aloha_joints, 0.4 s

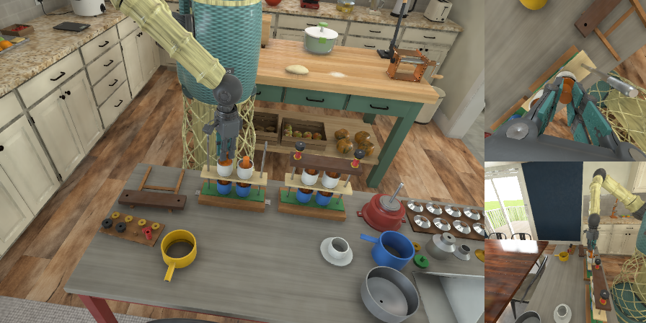R joints 133 24 40 119 -62 -50 -35, 616 -66 1064, 0 1 -100, -97 -24 0, 18. Torso joints 735. Camera 1343 -193 1674, -73 19 -66, 19 98 7
[2.313, 0.410, 0.705, 2.085, -1.091, -0.871, -0.618, 0.16, 0.735]

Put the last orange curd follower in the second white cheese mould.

[2.299, 0.399, 0.693, 2.085, -1.106, -0.849, -0.608, 0.27, 0.735]
